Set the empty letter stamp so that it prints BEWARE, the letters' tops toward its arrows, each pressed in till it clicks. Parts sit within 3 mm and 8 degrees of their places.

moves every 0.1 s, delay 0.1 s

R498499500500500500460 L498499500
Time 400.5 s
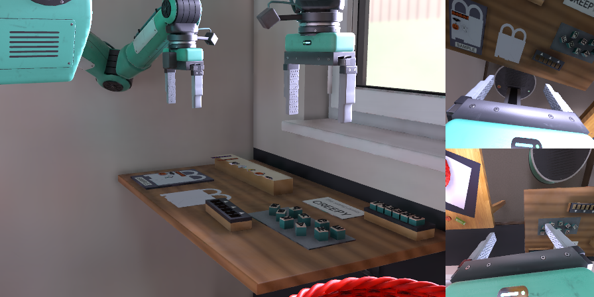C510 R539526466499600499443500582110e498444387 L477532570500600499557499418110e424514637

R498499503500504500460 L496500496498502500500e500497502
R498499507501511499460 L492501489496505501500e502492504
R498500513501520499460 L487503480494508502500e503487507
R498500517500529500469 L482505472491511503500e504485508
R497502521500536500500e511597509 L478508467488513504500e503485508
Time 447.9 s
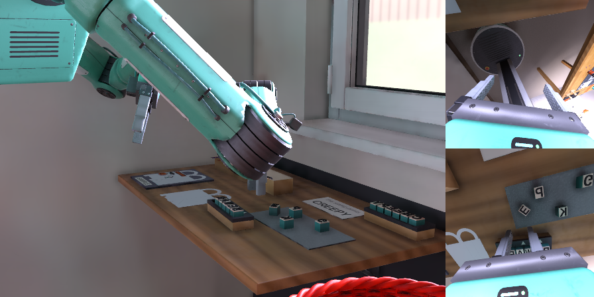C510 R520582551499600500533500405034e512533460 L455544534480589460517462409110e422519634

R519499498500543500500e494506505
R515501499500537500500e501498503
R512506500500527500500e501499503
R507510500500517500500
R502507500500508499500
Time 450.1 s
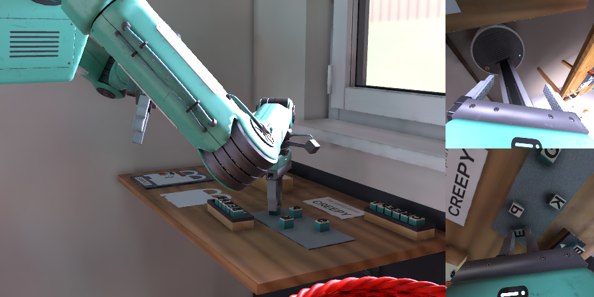C510 R530591551500600500463500407023e507538462 L455544534480589460517462409110e422519634

R495471500500492500500
R490475502500483500500
R485483503500471500500
R480491504500461500500
R477496505500455499500
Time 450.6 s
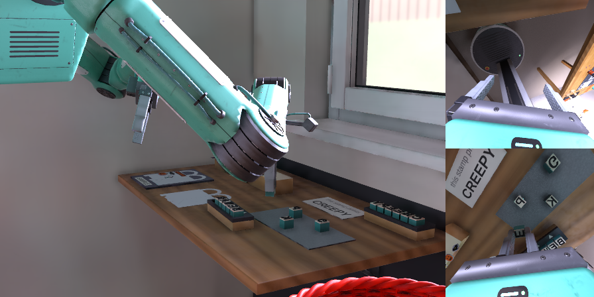C510 R526580552500600500487500401023e511533461 L455544534480589460517462409110e422519634

R475498505500453499500
R475499505499452500500
R475499505499451500500
R476499505500451500500
R476499504500452500500e506493506
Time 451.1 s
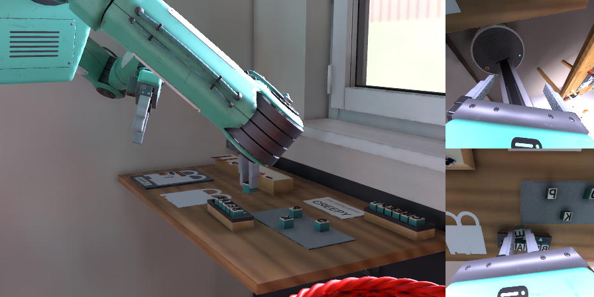C510 R514579554500600499568499427023e517527463 L455544534480589460517462409110e422519634

R475499505500452500500
R475499505500452500500
R478499505500456499500
R480500504500462500500
R485501503500471500500
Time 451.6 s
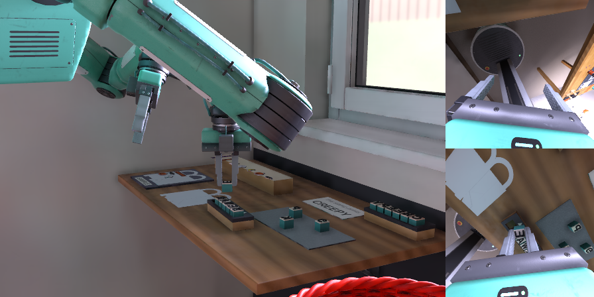C510 R501579557500600500600500506023e521523467 L455544534480589460517462409110e422519634

R490503501500481500500
R494509501500490500500
R497514500
R499510500
hold
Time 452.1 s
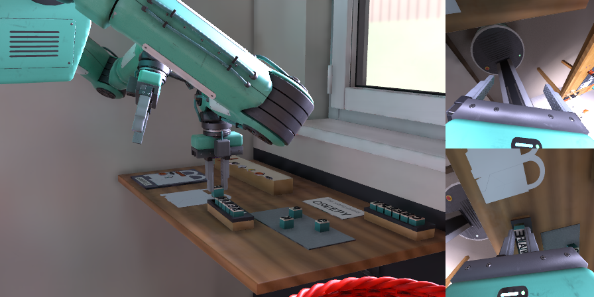C510 R497583558500600500593500537023e521522469 L455544534480589460517462409110e422519634

hold
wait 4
R499501499
R499503499
R499505499
R499506500
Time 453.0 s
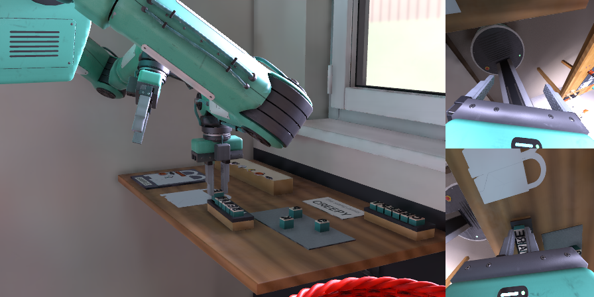C510 R497585558500600500593500537023e521522469 L455544534480589460517462409110e422519634

R499504500
hold
hold
hold
R499501500
R499504500
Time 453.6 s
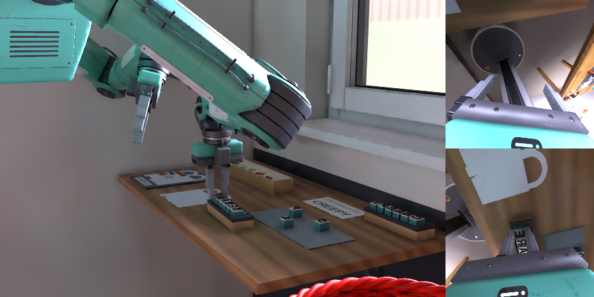C510 R497587558500600500593500537023e520523469 L455544534480589460517462409110e422519634

R499505500
R499507500
R499509500
R499512499
R499514499
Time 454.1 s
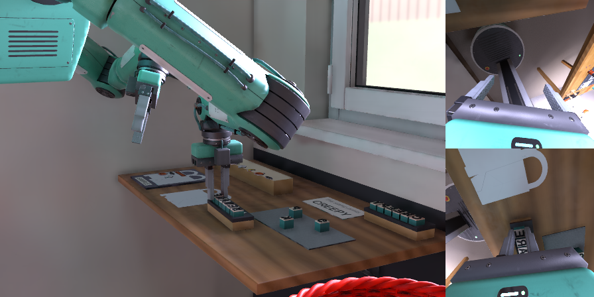C510 R497587558500600500593500537023e520523469 L454544533480589460517462409110e422519634

R499516500
R499518500
R500500500
hold
hold
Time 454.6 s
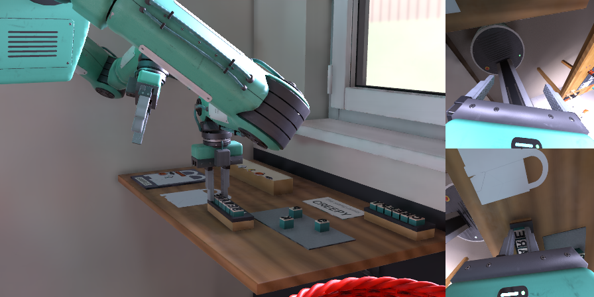C510 R497587558500600500593500537023e520523469 L455545534480589459517462409110e422519634

hold
hold
R498498499
hold
R499498499500500500513
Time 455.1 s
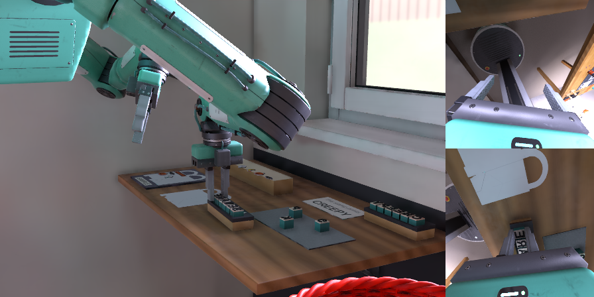C510 R497588558500600500593500537023e520523469 L455544534480589460517462409110e422519634

hold
hold
R499500500
R499495500 L499500500
R499487500
R499474500
